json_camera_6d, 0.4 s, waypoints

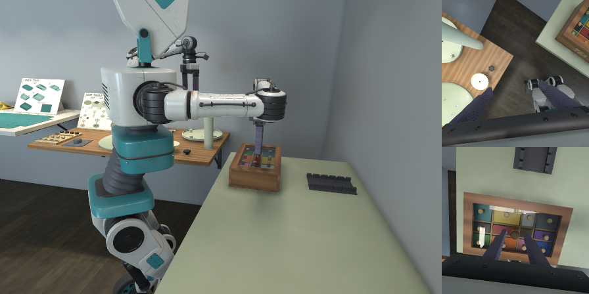R 158 8 1129, -2 95 32, -22 31 -93, 50. L -155 -256 1380, -2 95 32, 46 29 -84, 128. Camera 480, 2 -95 -32
{"right": {"position": [0.158, 0.008, 1.129], "rotation": [0.975, 0.085, -0.203, -0.219, 0.309, -0.925], "gripper": 0.050}, "left": {"position": [-0.155, -0.256, 1.380], "rotation": [0.886, -0.135, 0.443, 0.463, 0.292, -0.837], "gripper": 0.128}}

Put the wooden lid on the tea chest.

{"right": {"position": [0.159, -0.061, 1.106], "rotation": [0.975, 0.086, -0.204, -0.220, 0.307, -0.926], "gripper": 0.050}, "left": {"position": [-0.156, -0.256, 1.380], "rotation": [0.886, -0.135, 0.443, 0.463, 0.292, -0.837], "gripper": 0.128}}
